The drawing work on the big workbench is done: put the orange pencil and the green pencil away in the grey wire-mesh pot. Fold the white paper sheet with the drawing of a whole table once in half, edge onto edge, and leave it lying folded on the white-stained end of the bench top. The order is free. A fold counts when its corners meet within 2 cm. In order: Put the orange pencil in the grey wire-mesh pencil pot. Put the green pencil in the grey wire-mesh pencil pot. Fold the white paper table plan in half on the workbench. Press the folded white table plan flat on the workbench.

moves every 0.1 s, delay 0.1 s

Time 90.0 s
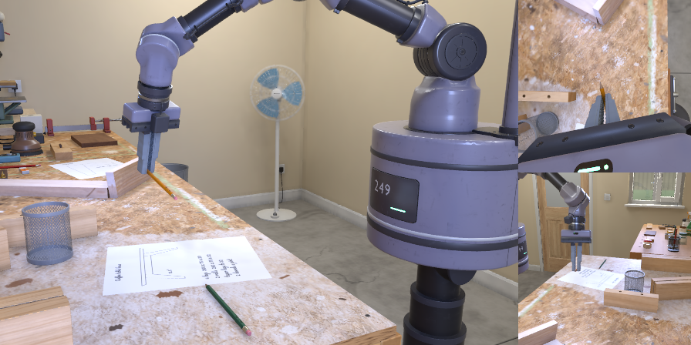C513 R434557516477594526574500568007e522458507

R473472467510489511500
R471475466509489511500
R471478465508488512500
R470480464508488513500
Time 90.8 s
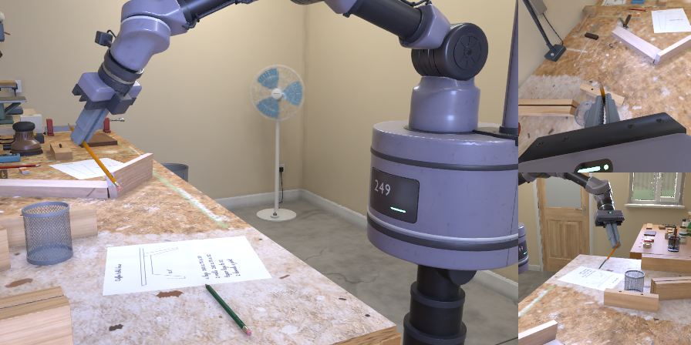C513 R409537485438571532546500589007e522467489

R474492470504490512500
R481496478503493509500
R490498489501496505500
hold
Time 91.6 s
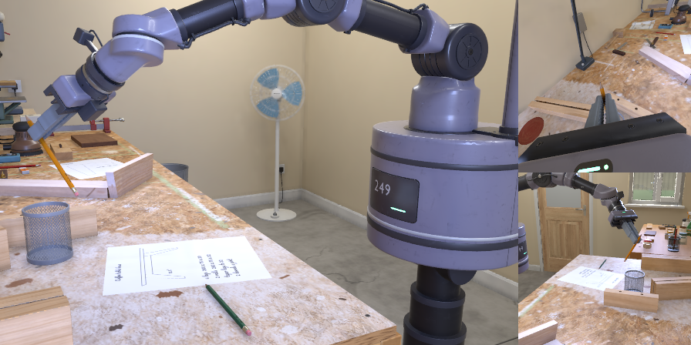C513 R399534473424559527534500594007e522473486

R499501501
hold
hold
hold
R496497502502500504500
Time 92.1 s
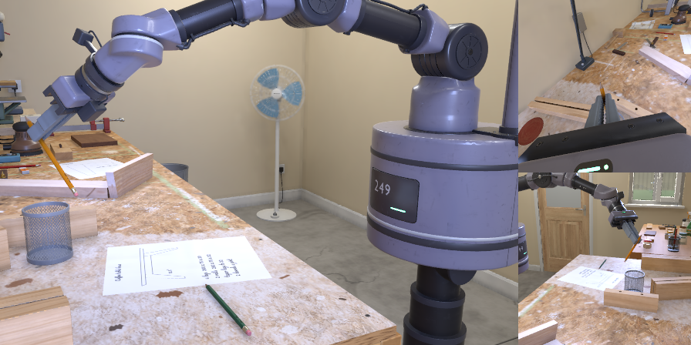C513 R399534474424559527534500594007e521474486

R490493504503500508500
R483492505504500512500
R479493507506500516500
R479502506507500518500
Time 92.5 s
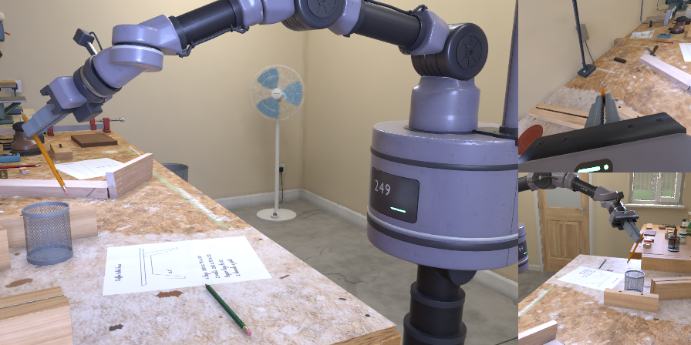C513 R393531476417547530534500594007e520479485

R483512504506500517500
R494524500504500512500
R504532497
R509535496
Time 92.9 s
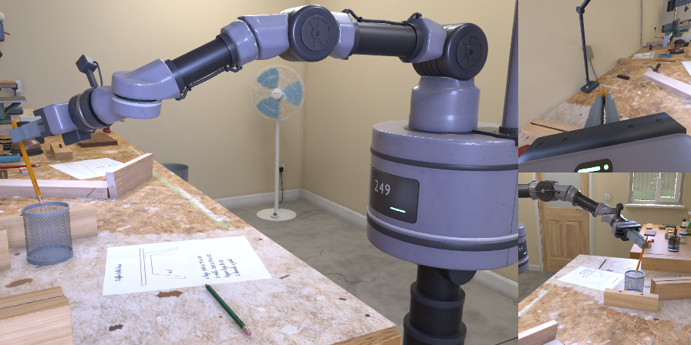C513 R389539477410528533534500594007e519493484

R510535496
R509532497
R507527498
R505521498
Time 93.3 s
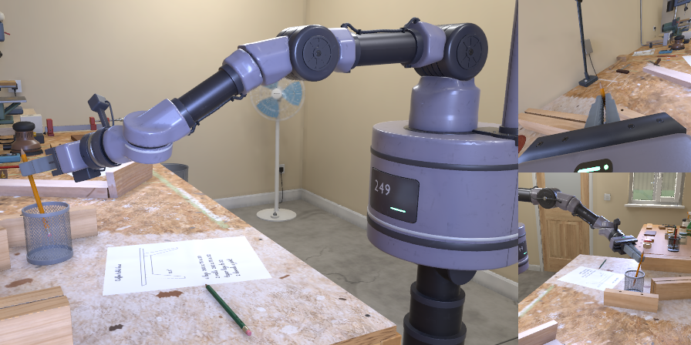C513 R392552476410527533534500594007e519499483

R504516499500499500521
R503510500
R501504500
hold
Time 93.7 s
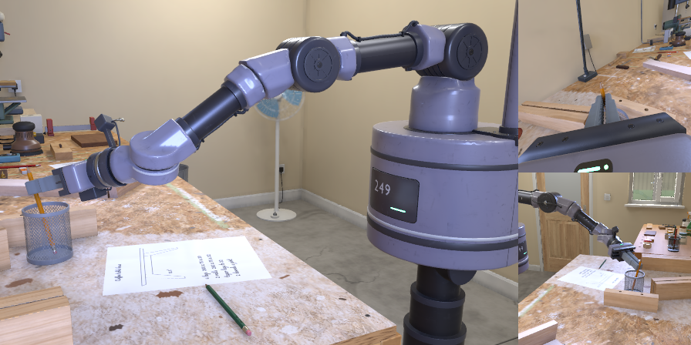C513 R394559475409527532534500594007e520503483

hold
hold
hold
hold
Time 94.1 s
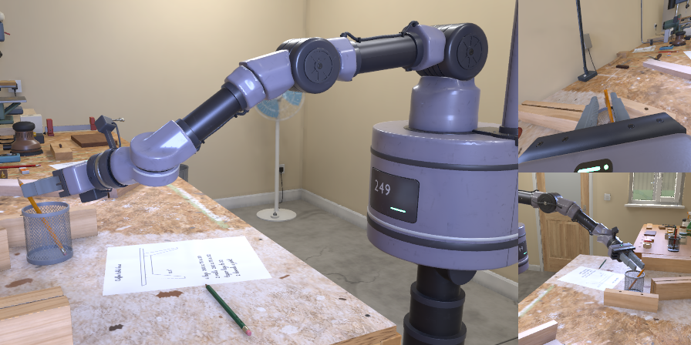C513 R394559475409527532534500594028e520503483

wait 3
R501500499
hold
R500499500
hold
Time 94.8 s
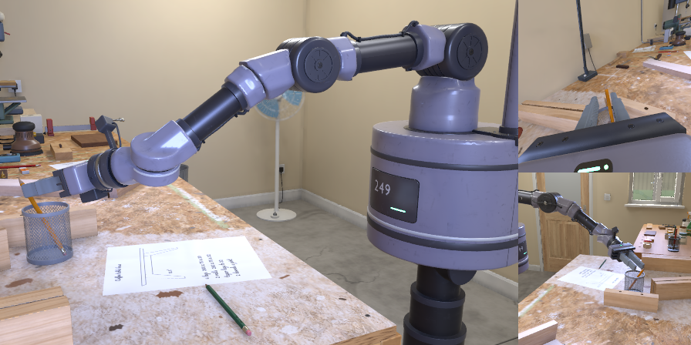C513 R394559475409527532534500594028e520503482

hold
R509497496498502497500
R519495492497505493500
R530494488496507489500
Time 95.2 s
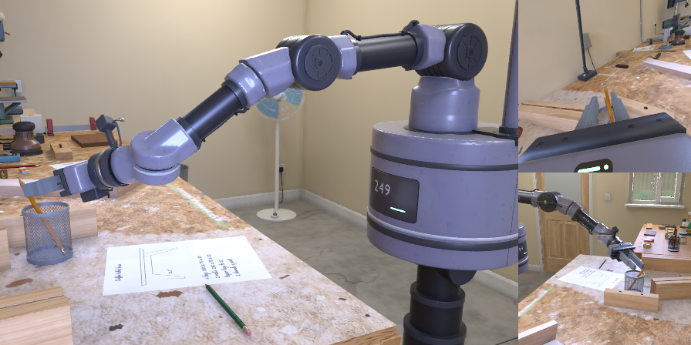C513 R397558474411531534535500594028e521497480

R537494485494509487504
R540495483493510486500
R541498482493510485500
R542501481493510485500
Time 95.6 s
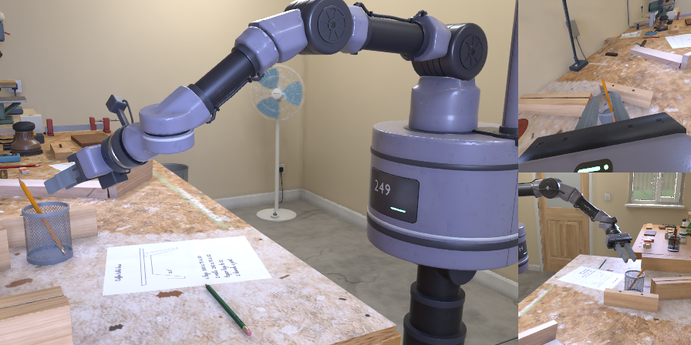C513 R412556467423549540547501588029e525482474

R542502481492510485500
R541503482491510485500
R541504481491510486500
R541506481490510486500
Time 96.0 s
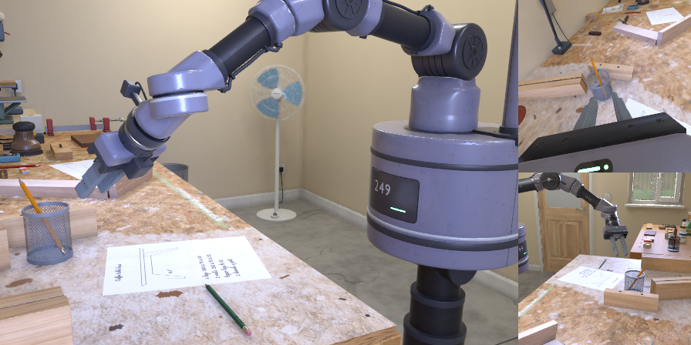C513 R430557459441568543559501581032e530475470

R541507481490510486500
R540508481490510487500
R540510481489509488500
R540512481488509488500
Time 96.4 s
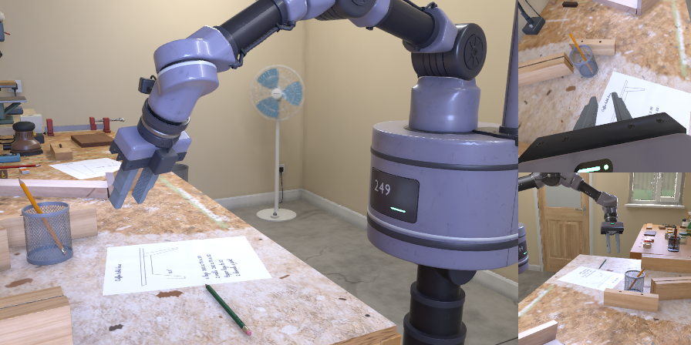C513 R448560450460583538570500572032e533470468

R539513481488510488500
R538516482488510488500
R537518482487510489500
R536521482487509490500
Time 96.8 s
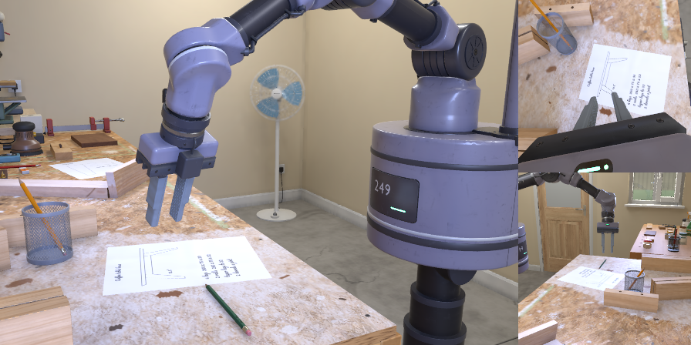C513 R464566442479594527579500561032e535466468

R534525483487509490500
R529530486486510490500
R523533489486509491500
R514529493488507494500
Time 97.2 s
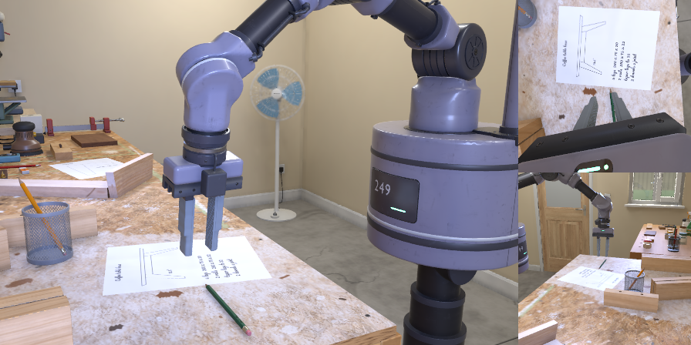C513 R477578435494599510587500549032e534466470

R507522497491505496500
R503513499495503497500
hold
hold
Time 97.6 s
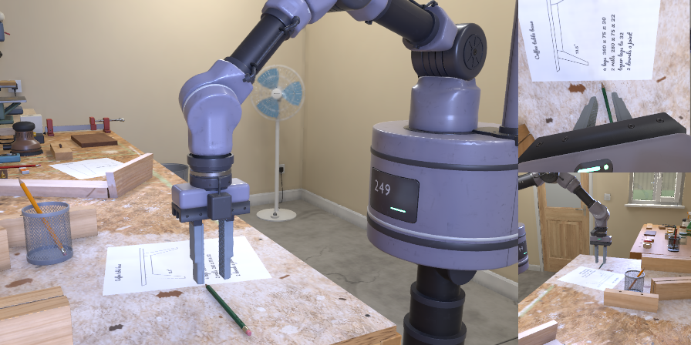C513 R480586434500600500590500544032e532469471

hold
R502507498
R504514496
R503514497
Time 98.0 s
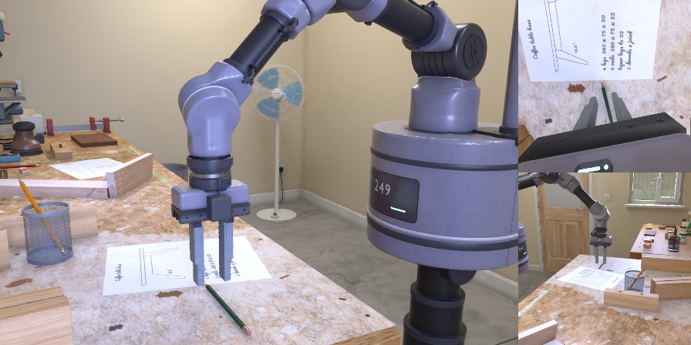C513 R481588433500600500590500544032e531471470

R501510499500500500468
R500506500
R500503500
hold
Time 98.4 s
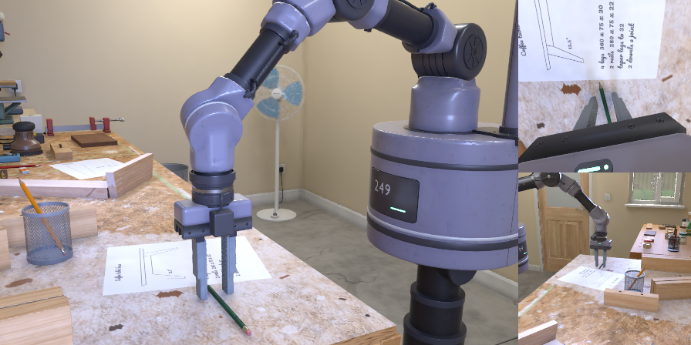C513 R481592433500600500590500544024e531473470

hold
hold
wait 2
R499489500500499501500
R497476501501498501500
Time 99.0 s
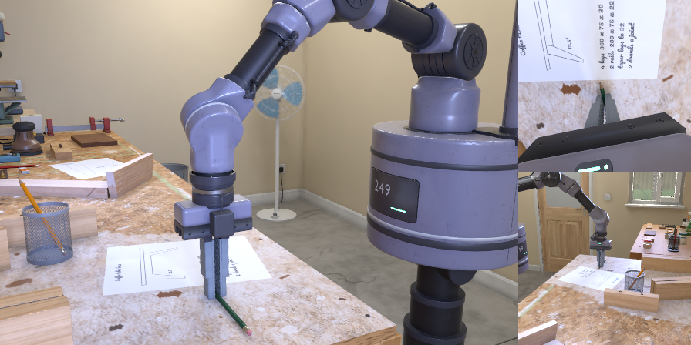C513 R482592433500600500590500544007e531473470

R493464504506495502500
R488456506510492505500
R481455509511490506500
R474456512512490507500
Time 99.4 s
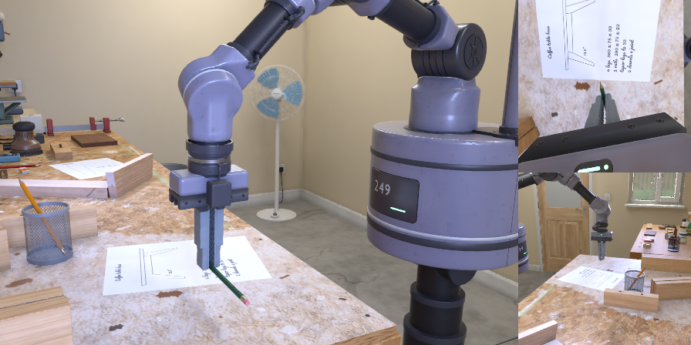C513 R477574435494599508585501552007e535463470

R468460516512490508500
R464464517511490508500
R461468519511490509500
R458471521511489510500
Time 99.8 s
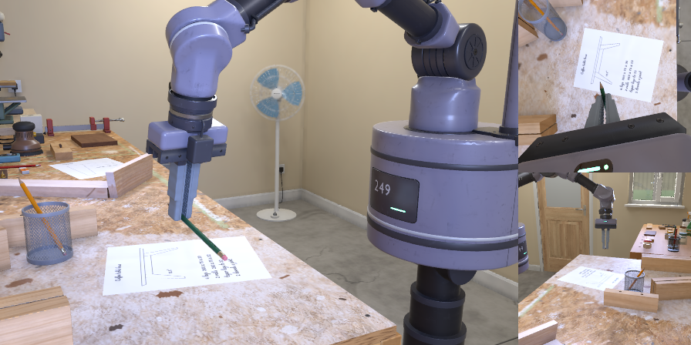C513 R463557442481596522576500565007e535462471

R456474521510489510500
R454476521510489510500
R453479522510489511500
R452481523509489512500
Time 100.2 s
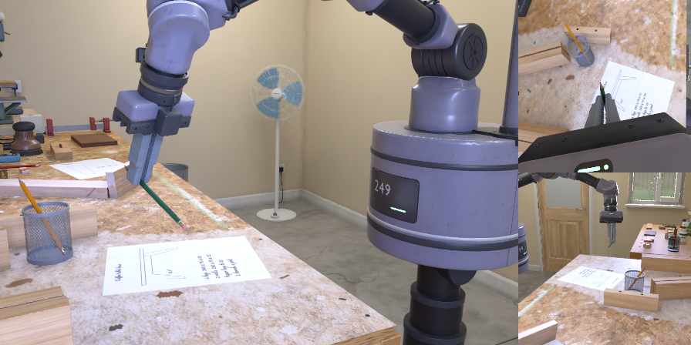C513 R444546451464588531564500577007e531465474

R452483523508489512500
R452485523507489512500
R451487523507489513500
R451488522507489513500
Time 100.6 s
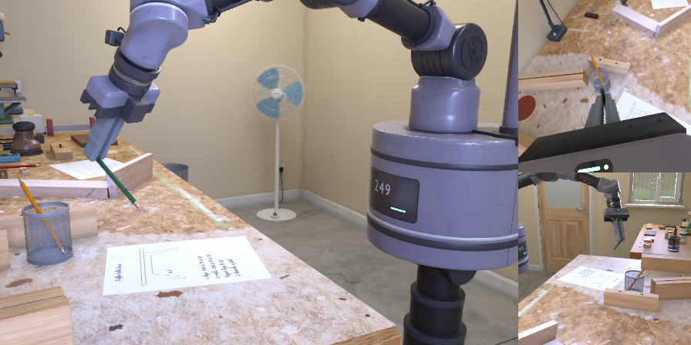C513 R424539461445577533551500586007e527468478

R451489522506489513500
R454491522505490512500
R462494518504492510500
R473496512503494508500
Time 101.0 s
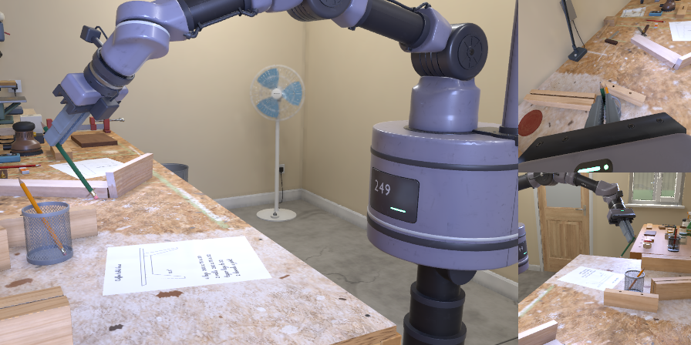C513 R406535470430565530539499592007e523472483

R485498506501496505500
hold
hold
R500500500
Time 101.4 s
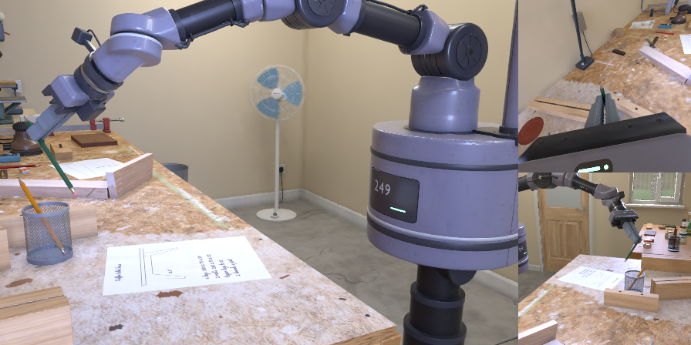C513 R398534473424559527534500594007e521474486

R499499501501500501500
R496497504502500504500
R492494507503500508500
R486492512504500512500
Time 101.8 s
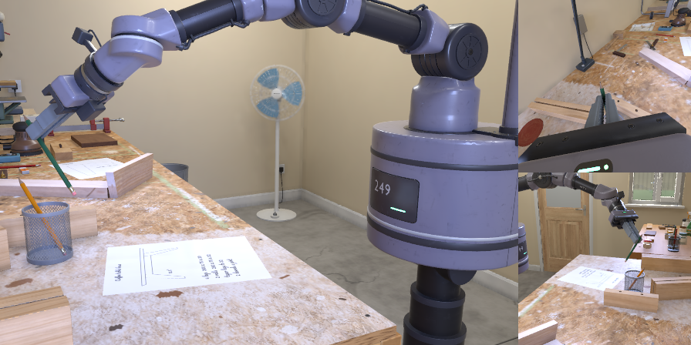C513 R397533474422555528534500594007e521474486

R482493515505500516500
R483502515506500518500
R487512511506500517500
R496524504504500511500
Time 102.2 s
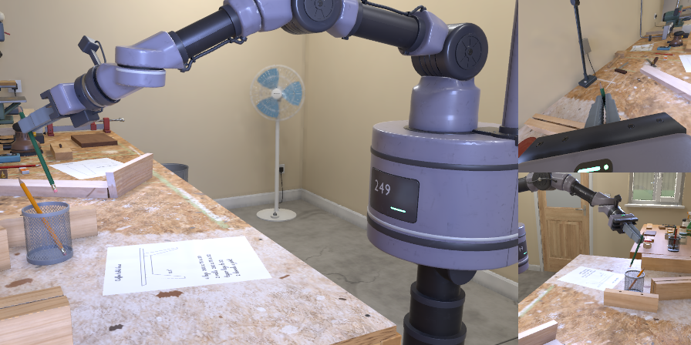C513 R391532481412534532534500594007e519481487

R505533499
R509536497
R510535497
R509531497
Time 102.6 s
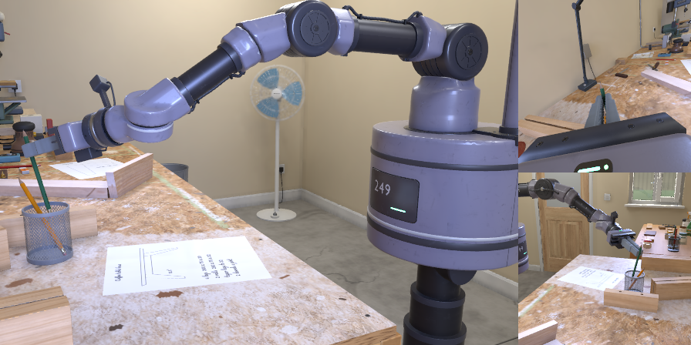C513 R392546480410528533534500594007e519490485

R507526497
R505521498
R504517499500500500521
R503510499
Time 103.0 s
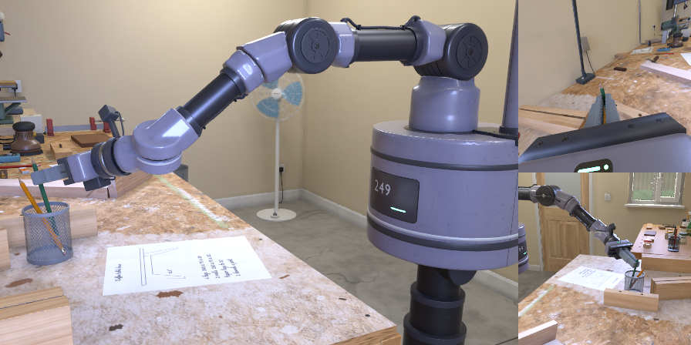C513 R395557479410528533534500594007e519496484

hold
R501501500
hold
hold
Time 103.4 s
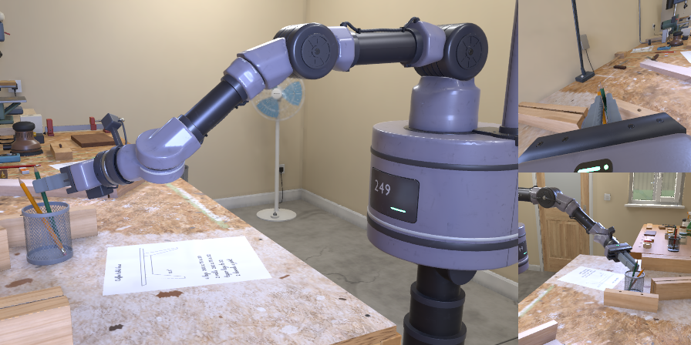C513 R396559479410528533534500594022e519497484

hold
hold
hold
R506498498499502497500
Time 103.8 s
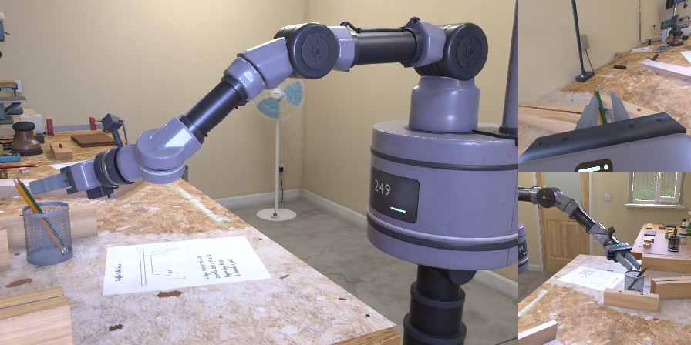C513 R396559479410528533534500594028e519497484

R513495496498505494500
R521493494496508491500
R526494493495510488540
R529495493494511487540
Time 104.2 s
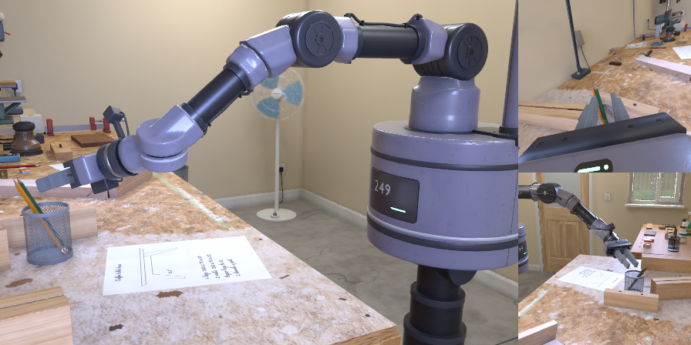C513 R403557477416538539542500591028e521487480

R531496494493511486540
R532497494492511486540
R532498494492512487540
R531500495492512487530
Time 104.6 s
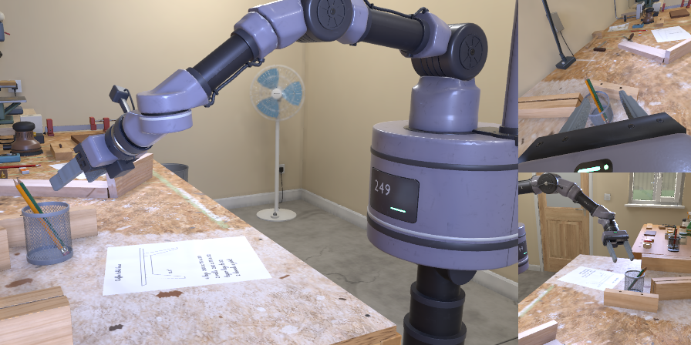C513 R416555474431557545556501583082e524478477

R531502495491511488500
R532503496490511488500
R532503496490512488500
R531505496490512489500
